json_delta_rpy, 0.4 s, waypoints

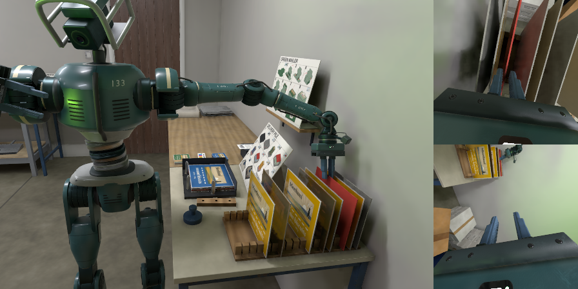R 383 -75 522, 13 95 -30, -17 32 93, 33. L 235 784 211, 34 -4 -94, -8 -100 2, 15. Base. Camera 1014 151 651, -91 24 -34, 24 97 4

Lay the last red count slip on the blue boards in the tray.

{"right": {"position": {"x": 0.2, "y": -0.3, "z": 0.2}}, "left": {"position": {"x": 0.0, "y": 0.0, "z": -4.0}, "rotation": {"roll": 0.0, "pitch": 0.0, "yaw": 0.5}}, "base": {"forward": 0.1, "left": 0.0, "turn_left": 0.0}}
